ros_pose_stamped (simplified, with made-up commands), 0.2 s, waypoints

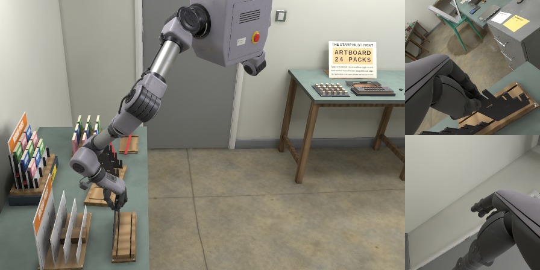R 537 -354 622, 55 -21 -80, 83 24 51, 96, tips 15 -12 123, 26 105 124, 5 106 125, -16 106 122, -40 102 103. L 23 556 189, -1 0 -100, 67 75 0, 0, tips 15 -39 124, 21 -52 126, 5 -53 125, -11 -47 122, -28 -49 109. Base. Camera -964 1237 1189, 57 -66 -50, -73 -68 6
right_pose: {position: {x: 0.5373, y: -0.3539, z: 0.6223}, orientation: {x: 0.608, y: 0.730, z: 0.101, w: 0.296}}
right_gripper: {position: 0.0960}
right_thumb: {thumb_x: 0.0150, thumb_y: -0.0121, thumb_z: 0.1231}
right_index: {index_x: 0.0259, index_y: 0.1055, index_z: 0.1244}
right_middle: {middle_x: 0.0050, middle_y: 0.1064, middle_z: 0.1253}
right_ring: {ring_x: -0.0161, ring_y: 0.1062, ring_z: 0.1217}
right_little: {little_x: -0.0397, little_y: 0.1020, little_z: 0.1032}
left_pose: {position: {x: 0.0226, y: 0.5564, z: 0.1891}, orientation: {x: -0.356, y: -0.935, z: -0.001, w: 0.003}}
left_gripper: {position: 0.0000}
left_thumb: {thumb_x: 0.0148, thumb_y: -0.0391, thumb_z: 0.1239}
left_index: {index_x: 0.0209, index_y: -0.0524, index_z: 0.1256}
left_middle: {middle_x: 0.0050, middle_y: -0.0532, middle_z: 0.1253}
left_ring: {ring_x: -0.0108, ring_y: -0.0475, ring_z: 0.1217}
left_little: {little_x: -0.0284, little_y: -0.0486, little_z: 0.1094}
base: {forward: 0.0000, left: 0.0000, turn_left: 0.000}

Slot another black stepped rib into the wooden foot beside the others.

right_thumb: {thumb_x: 0.0150, thumb_y: -0.0120, thumb_z: 0.1231}
right_index: {index_x: 0.0259, index_y: 0.1054, index_z: 0.1244}
right_ring: {ring_x: -0.0161, ring_y: 0.1062, ring_z: 0.1218}
left_pose: {position: {x: 0.0223, y: 0.5560, z: 0.1965}, orientation: {x: -0.355, y: -0.935, z: 0.001, w: 0.002}}
left_gripper: {position: 0.0003}
left_thumb: {thumb_x: 0.0161, thumb_y: -0.0494, thumb_z: 0.1204}
left_index: {index_x: 0.0199, index_y: -0.0448, index_z: 0.1227}
left_middle: {middle_x: 0.0050, middle_y: -0.0506, middle_z: 0.1241}
left_ring: {ring_x: -0.0111, ring_y: -0.0471, ring_z: 0.1221}
left_little: {little_x: -0.0285, little_y: -0.0491, little_z: 0.1094}
base: {forward: 0.0000, left: 0.0001, turn_left: 0.000}
